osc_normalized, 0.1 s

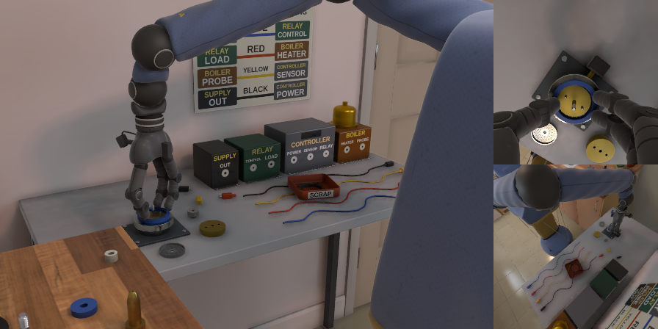R 702 293 824, 0 1 -100, 52 -86 -1, 45, tips 0 -34 176, 15 34 178, -15 34 177. Camera -313 679 1295, 80 -50 -33, -53 -85 0

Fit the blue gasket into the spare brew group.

[-0.001, -0.002, 0.011, 0.000, 0.000, 0.000, 0.61, 0.000, 0.000, 0.000, 0.000, 0.000, 0.000, 0.000, 0.000, 0.000]
